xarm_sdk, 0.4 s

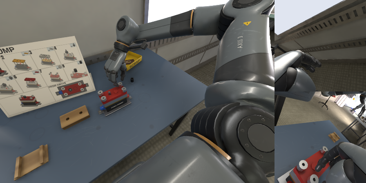R 476 -157 952, 1 0 -100, -38 93 0, 16, tips 17 24 123, 25 69 125, 6 44 74, -13 40 66. L 313 566 1011, 0 1 -100, -70 -71 -1, 96, tips 17 13 122, 29 -106 123, 6 -107 125, -18 -107 121. Base. Camera 117 -41 1284, 57 -35 -74, -52 -85 0
right.set_servo_cartesian([475.7, -157.0, 951.9, -179.8, 0.3, -157.7])
right.set_gripper_position(144)
right.move_thumb(17.1, 23.6, 123.4)
right.move_index(25.5, 68.7, 125.3)
right.move_middle(5.6, 44.1, 74.2)
right.move_ring(-13.1, 40.4, 66.1)
left.set_servo_cartesian([312.5, 566.0, 1010.9, -179.5, 0.3, -44.5])
left.set_gripper_position(850)
left.move_thumb(16.9, 12.7, 122.0)
left.move_index(29.1, -106.0, 123.5)
left.move_middle(5.6, -106.9, 124.6)
left.move_ring(-18.0, -107.0, 121.0)
base.move(0.0, 0.0, 0.0)

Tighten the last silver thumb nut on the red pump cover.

right.set_servo_cartesian([472.0, -155.8, 952.3, -179.8, 0.0, -104.2])
right.set_gripper_position(143)
right.move_thumb(17.2, 22.9, 123.4)
right.move_index(26.0, 69.3, 125.2)
right.move_middle(5.6, 44.1, 74.4)
right.move_ring(-13.2, 40.3, 66.5)
left.set_servo_cartesian([312.4, 566.3, 1010.7, -179.5, 0.3, -44.5])
